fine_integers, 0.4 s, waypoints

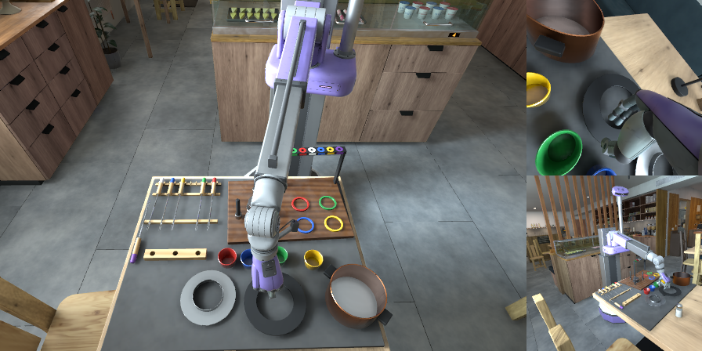R 819 23 53, -31 -15 -94, 84 42 -35, 32, tips 15 24 122, 23 71 123, 6 71 123, -9 31 78, -18 33 70. Base. Camera 1182 55 841, -68 -11 -72, -19 98 3
81935,2349,5303,-15320,-24823,4459,3204,1504,2409,12207,2349,7105,12266,614,7120,12289,-867,3127,7849,-1843,3251,7047,0,0,0

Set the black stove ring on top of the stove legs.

81775,2115,3503,-15394,-24819,4394,3272,1488,2367,12146,2352,7098,12267,611,7141,12295,-850,3131,7846,-1801,3280,7097,-30,60,-1
